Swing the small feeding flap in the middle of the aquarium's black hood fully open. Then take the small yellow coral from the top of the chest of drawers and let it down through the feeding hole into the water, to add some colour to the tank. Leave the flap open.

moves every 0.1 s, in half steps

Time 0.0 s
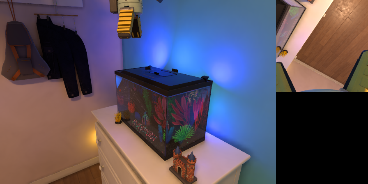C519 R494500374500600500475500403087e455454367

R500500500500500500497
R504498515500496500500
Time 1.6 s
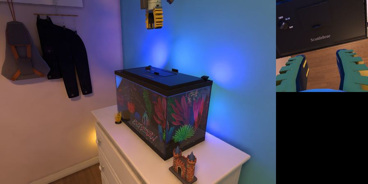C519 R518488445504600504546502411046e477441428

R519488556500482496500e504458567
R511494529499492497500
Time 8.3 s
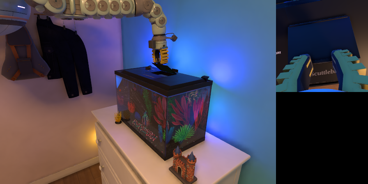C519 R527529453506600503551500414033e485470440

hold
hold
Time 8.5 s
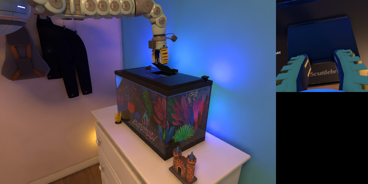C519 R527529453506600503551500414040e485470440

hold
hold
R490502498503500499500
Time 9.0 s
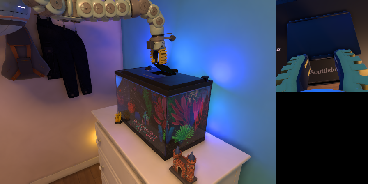C519 R525529452507600505551501414040e481472440

R480498487503500493500e462526492
R481500489503500493500e466526488
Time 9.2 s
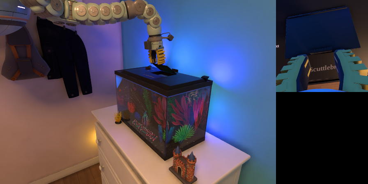C519 R522529450511599507551501414040e477474439

R484504491502500494500e472524484
R485506494502500494500e476520485
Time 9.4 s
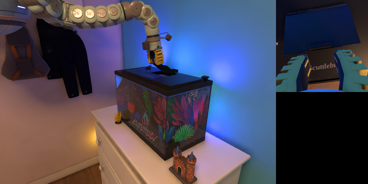C519 R521530450512599508550501414040e474477438

R502496490505502489500e482522471
R514486488506506485500e498534449
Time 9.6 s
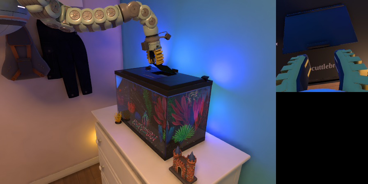C519 R521529448518598510549500413040e472479435

R499498491507502490500e502546431
R476522500503494497500e497550436
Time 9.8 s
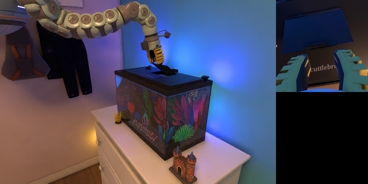C519 R520529448522597511549499413040e472484428

R483536508507494494500e498550449
R509528515513498486500e499540467
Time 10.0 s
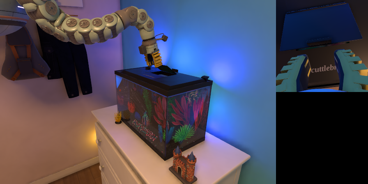C519 R519532448523596513551499414040e472489422

R529502519511500485500e504518495
R539480521507500488500e513496521
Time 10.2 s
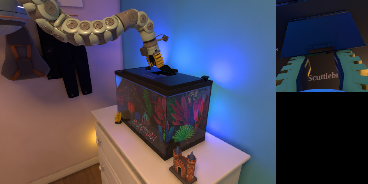C519 R523532451529594517551500414040e472491421

R545472526507500488500e513488530
R545476526508500486500e513486532
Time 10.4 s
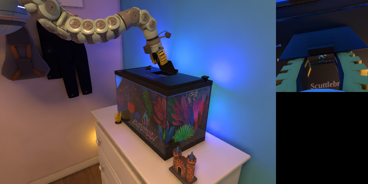C519 R528529454533592520551500414040e474490425

R545482526509500484500
R547490527511502485500
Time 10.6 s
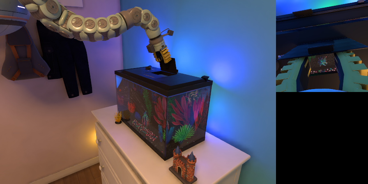C519 R531528456537590522551500414040e475489428

R547502527508502486500
R545508526507500488500
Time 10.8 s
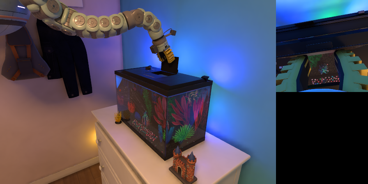C519 R538528460542587526551501414040e476487432

R537512520504500491500
R529514515503502493500
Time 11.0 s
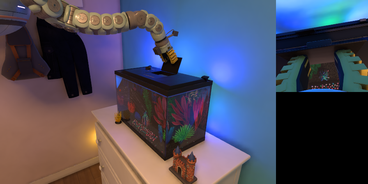C519 R541529461544586527551501414040e478485435

R519516511
R514510508
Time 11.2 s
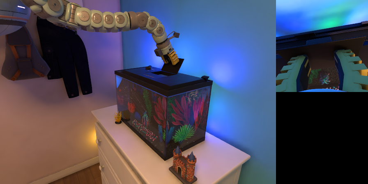C519 R543531463545585527550501414040e479484437

hold
R502502501
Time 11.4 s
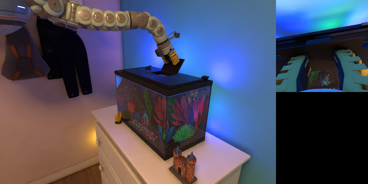C519 R543531463546585527551500414040e480483437

R502502501
R502502501500500500500
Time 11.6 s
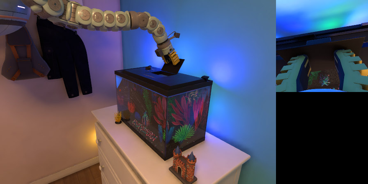C519 R543531463546585527551501414040e480483437

hold
R495502496
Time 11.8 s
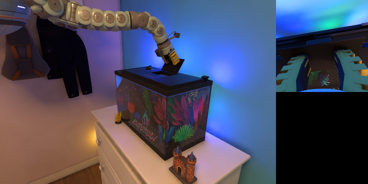C519 R543531463545585527551501414040e480483437

R480502487
R462502477499500502503
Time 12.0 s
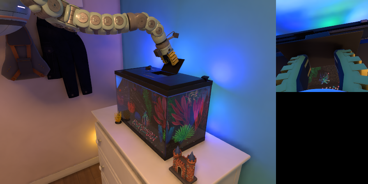C519 R541531461546585527550501414040e478486436

R450500480e461538455
R440498487
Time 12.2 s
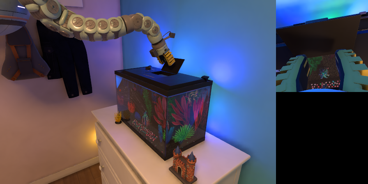C519 R535531459546585527550501414045e474491431

R433500493499500502504
R424502500499498502500
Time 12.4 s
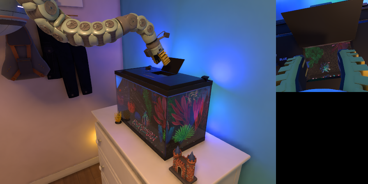C519 R528531458546585526550500414049e471494424

R415506511498498504500
R406508516
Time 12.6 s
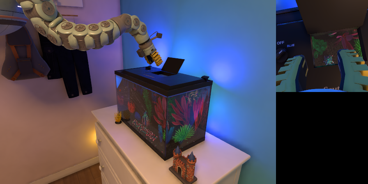C519 R519531460545585526551500414049e468495418

R400506520500500504500
R395508520499500506507
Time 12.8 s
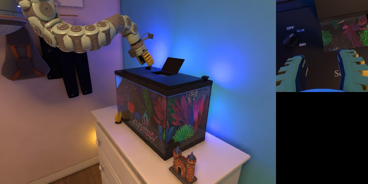C519 R508531462545586526551500414052e465496414

R401510518498498506500
R406506516498498504503e472526503
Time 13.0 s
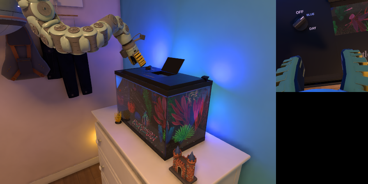C519 R497532464544586526551500414060e462497413

R403504517498500504500e471522511
R399504522e471506511
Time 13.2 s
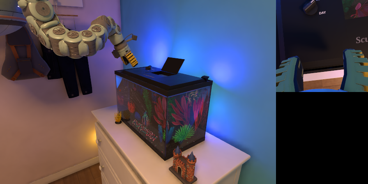C519 R487533466543587525551500414061e459500414

R400524520498500504500e468510514
R405546518498500506503e462526516
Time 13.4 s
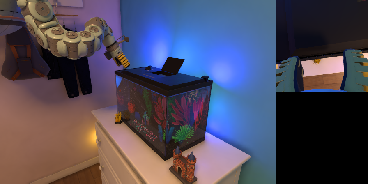C519 R479534467543587525551500414061e455501415

R420570513498500506500e460538511
R441586511498500504500e463542506
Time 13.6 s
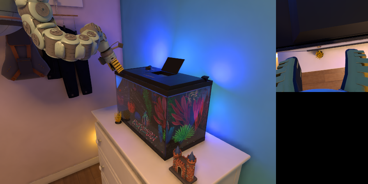C519 R469544469541588524551500414065e451505417

R453598508498500504500e466544503
R459602509500500504500
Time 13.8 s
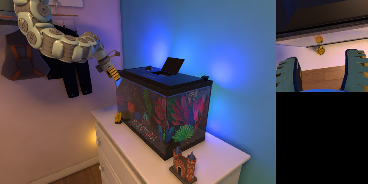C519 R464555470540589523551500414065e447509417

R462602508
R463602504499500502500
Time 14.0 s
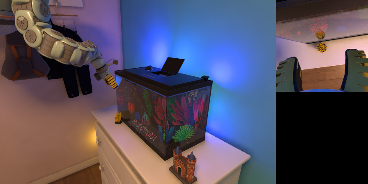C519 R460566471539589523550500414065e444515418

R465596505499500502500
R465592506498500504500
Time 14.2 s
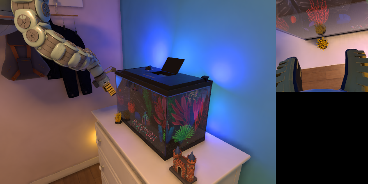C519 R457574472539589523550500414065e440521419

R470576504
R477554503e481524509
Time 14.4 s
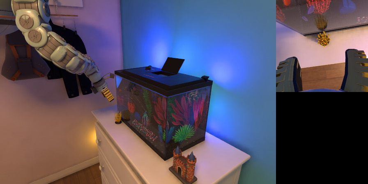C519 R453585472538590522550500414065e437526421

R488528502
R497508503
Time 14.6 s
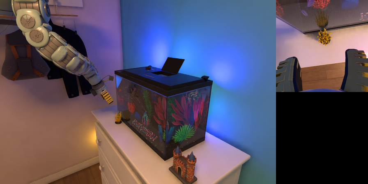C519 R452587472538590522551500414065e436527421

hold
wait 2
R500508500e500508500
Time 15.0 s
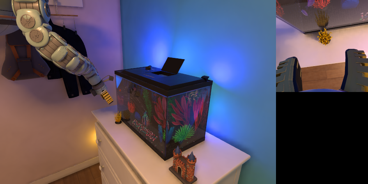C519 R452587472538590522551500414065e435527421

R500522500e500522500
R500536500e500536500
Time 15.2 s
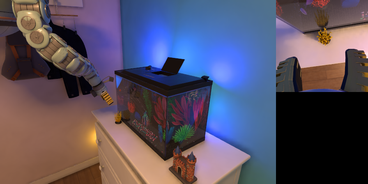C519 R452589472538590522551500414065e435529421

R500544500e500542500
R500546500e500544500
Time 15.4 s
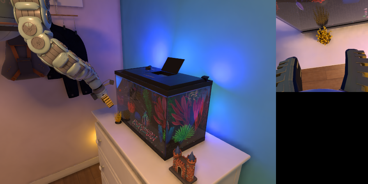C519 R453594472538590522551500414065e435534422

R499538502e503540499
R497522501e503526499
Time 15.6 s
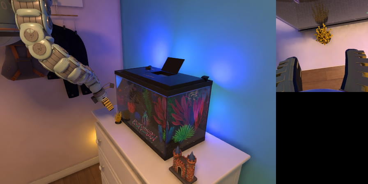C519 R452599472538590522551500414065e435538422

R500506500e501508498
hold
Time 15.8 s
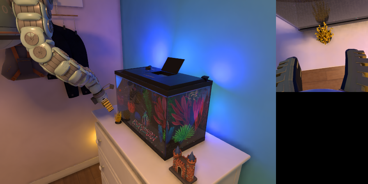C519 R452599472538590523551500414065e436540421

hold
hold
